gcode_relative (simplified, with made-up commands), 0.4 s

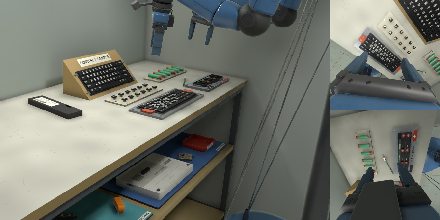R 477 -291 186, 17 -7 -98, -99 3 -17, 70. L 502 132 205, 12 -4 -99, 43 -90 9, 94. Base. Camera -15 1369 443, 33 -89 -32, -93 -37 7

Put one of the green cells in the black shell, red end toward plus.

T1 G91 G1 X28.2 Y-26.5 Z-23.2 A-6.3 B-1.6 C15.6 S26.3
